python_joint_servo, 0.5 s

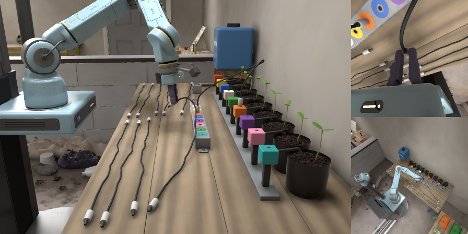R joints -32 57 -70 117 -88 -64 -41, 521 -120 99, 15 -5 -99, -33 -94 0, 11. Torso joints 494. Base. Camera 529 -1087 359, 0 95 -31, 100 0 -1
arm.servo_j([-0.562, 0.991, -1.227, 2.047, -1.540, -1.122, -0.710])
arm.gripper.move(0.011)
torso.move(0.494)
base.move(0.000, 0.000, 0.000)

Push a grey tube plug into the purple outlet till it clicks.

arm.servo_j([-0.505, 0.907, -1.149, 2.263, -0.826, -1.077, -1.613])
arm.gripper.move(0.000)
